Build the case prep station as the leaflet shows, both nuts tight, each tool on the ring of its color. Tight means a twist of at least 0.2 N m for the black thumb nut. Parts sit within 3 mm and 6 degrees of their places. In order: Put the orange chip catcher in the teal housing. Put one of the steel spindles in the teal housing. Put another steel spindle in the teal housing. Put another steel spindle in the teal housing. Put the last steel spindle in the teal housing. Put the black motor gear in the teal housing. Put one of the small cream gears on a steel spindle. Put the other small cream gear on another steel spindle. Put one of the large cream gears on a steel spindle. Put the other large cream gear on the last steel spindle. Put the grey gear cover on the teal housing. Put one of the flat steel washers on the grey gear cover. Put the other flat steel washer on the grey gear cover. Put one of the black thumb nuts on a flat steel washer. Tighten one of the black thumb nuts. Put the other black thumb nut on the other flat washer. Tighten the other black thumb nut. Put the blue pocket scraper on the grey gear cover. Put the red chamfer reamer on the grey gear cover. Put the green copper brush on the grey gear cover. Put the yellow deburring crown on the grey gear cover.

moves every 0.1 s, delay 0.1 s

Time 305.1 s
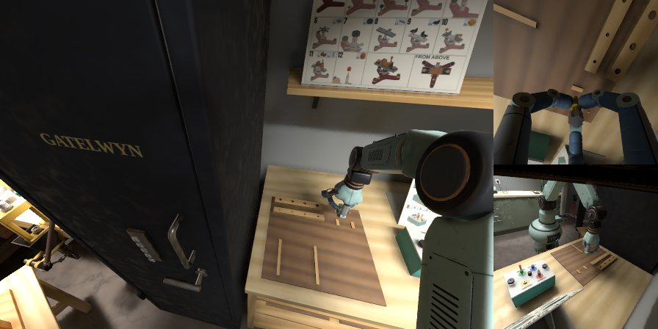C540 R588651359499600500533500594009t500488632i511507632m489506632e568540290

R550489484500494499500
R549489484500495499500t500506496i492494493
R549489484500495500500
R549489484499494500500
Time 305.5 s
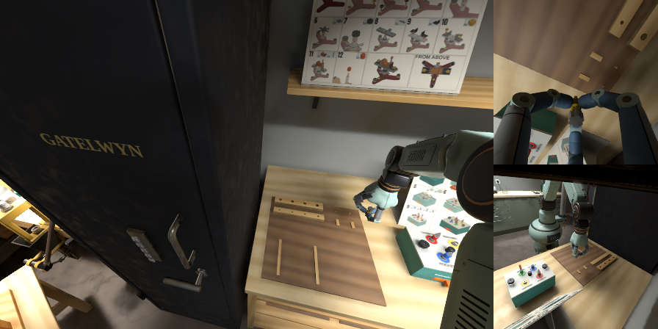C540 R609646352499600501525500597009t500488632i511506632m489506632e577538285

R550489484499494499500
R550489484500494499500
R550489484500494499500
R550490484500494499500
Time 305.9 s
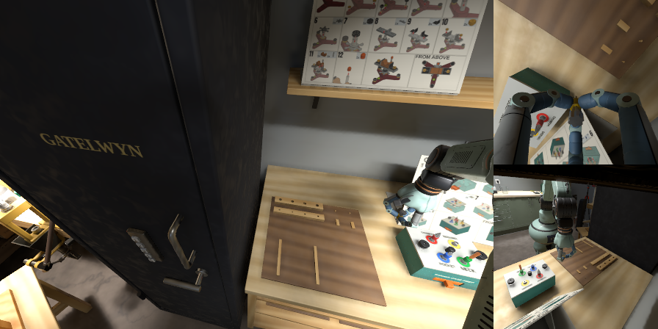C540 R634641345500600500515500599009t500487632i511506631m489506632e588540281

R550491484500494500500
R551493483500493500500
R551496483500492499500
R550501484500493499500
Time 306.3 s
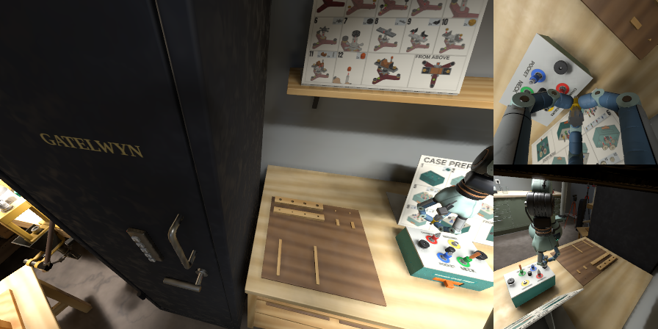C540 R653638339499600500506500600009t500487632i511506631m489506632e596544280

R549507485500494500500
R542516487500496500500
R530526490500498499500
R517529494
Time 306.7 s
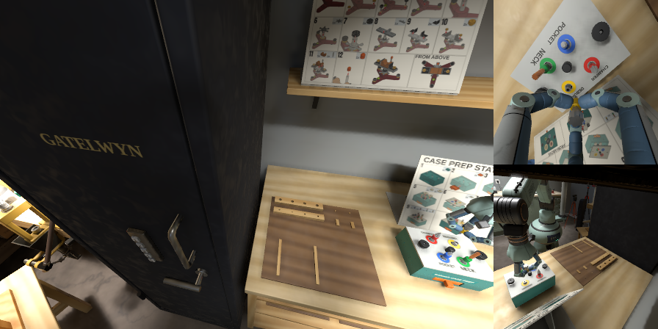C540 R673642333499600500498500600009t500487632i511506631m489506632e608554279

R507524498
R501515500
R500507500
hold
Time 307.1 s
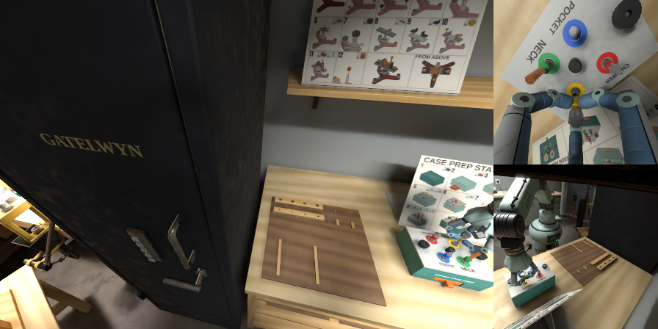C540 R676652332500600500498500600009t500487632i511506631m489506632e612560280

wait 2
R500501500
R500501499501500499500
R500502499i492493494
R499502500500500500500
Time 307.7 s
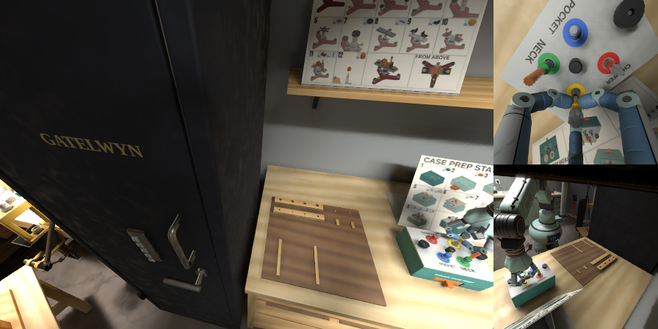C540 R676652332501600501498499600009t500487632i511506631m489506632e612560280

R499504500
R500504500
R500505500
R500506500
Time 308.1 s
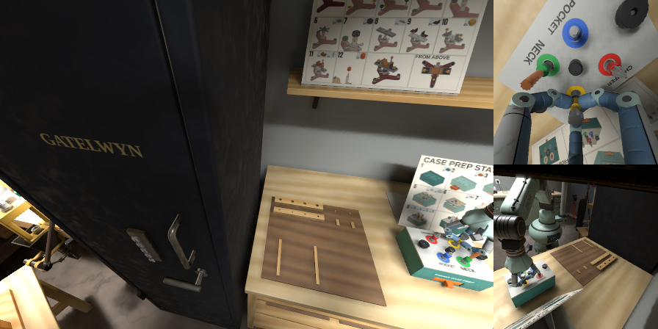C540 R676653332501600501498499600009t500487632i511506632m489506632e612560280

R500507500
hold
hold
hold
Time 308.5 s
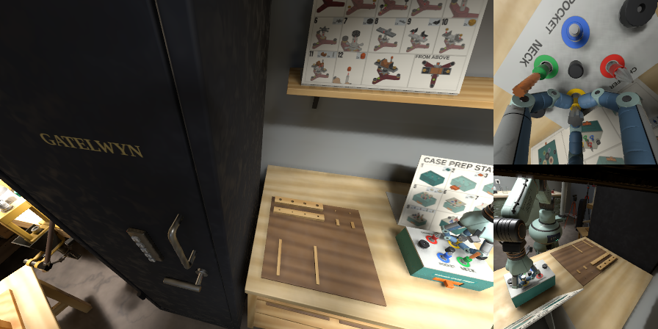C540 R676655332501600501498499600009t500487632i511506632m489506631e613561280

Rt500503498i496497497m505497497
Rt500500501i499500500m501500500
Rt500498500i502501500m498501500
Rt500496500i504502500m496502500
Rt500495500m496502500
Rt500497500m497502500
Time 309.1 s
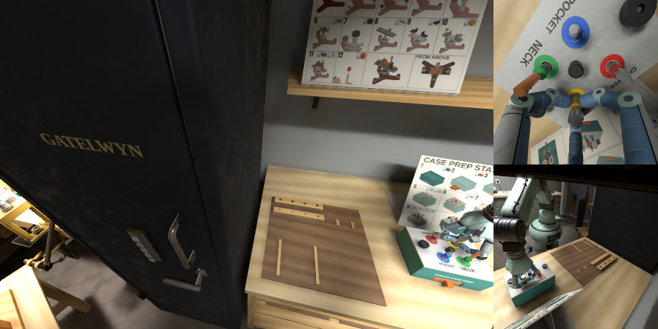C540 R676656332501600501498499600015t500484632i514507632m486508632e613561280

Rt500498500i502502500
Rt500499500
R500497500
R500490500i501501501m499500501
